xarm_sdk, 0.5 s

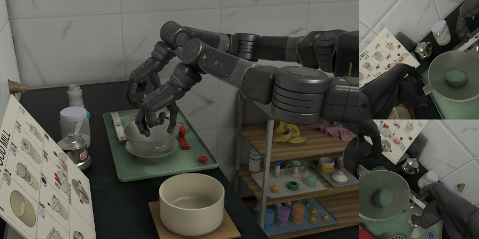R 545 -401 131, 0 0 -100, 100 8 0, 44, tips 15 17 124, 24 76 125, 6 76 125, -10 40 66, -21 39 60. L 547 -200 131, 0 0 -100, -100 9 0, 44, tips 15 -17 124, 23 -76 125, 7 -77 125, -10 -40 66, -21 -39 60. Base. Camera 739 738 589, -23 -88 -41, -97 26 -1
right.set_servo_cartesian([545.4, -400.7, 131.1, 179.9, 0.0, 94.7])
right.set_gripper_position(390)
right.move_thumb(15.1, 17.3, 124.0)
right.move_index(23.8, 76.2, 125.3)
right.move_middle(6.0, 76.4, 124.9)
right.move_ring(-9.9, 40.3, 66.4)
right.move_little(-21.0, 38.7, 59.6)
left.set_servo_cartesian([546.7, -200.5, 131.0, 179.9, -0.1, -95.4])
left.set_gripper_position(388)
left.move_thumb(15.2, -17.3, 124.0)
left.move_index(23.3, -75.8, 125.4)
left.move_middle(6.7, -76.6, 124.8)
left.move_ring(-9.9, -40.4, 66.3)
left.move_little(-21.0, -38.9, 59.6)
base.move(0.0, 0.0, 0.0)

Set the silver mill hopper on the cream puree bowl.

right.set_servo_cartesian([546.9, -400.4, 72.1, 179.9, 0.0, 95.2])
right.set_gripper_position(392)
right.move_thumb(15.3, 17.0, 124.0)
right.move_index(23.7, 76.0, 125.4)
right.move_middle(6.0, 76.6, 124.9)
right.move_ring(-9.9, 40.4, 66.5)
right.move_little(-21.1, 39.1, 59.0)
left.set_servo_cartesian([547.5, -201.2, 72.0, 180.3, -0.1, -94.9])
left.set_gripper_position(392)
left.move_thumb(15.3, -17.0, 124.0)
left.move_index(23.3, -76.0, 125.4)
left.move_middle(6.8, -76.8, 124.9)
left.move_ring(-9.9, -40.5, 66.4)
left.move_little(-21.1, -38.9, 59.1)
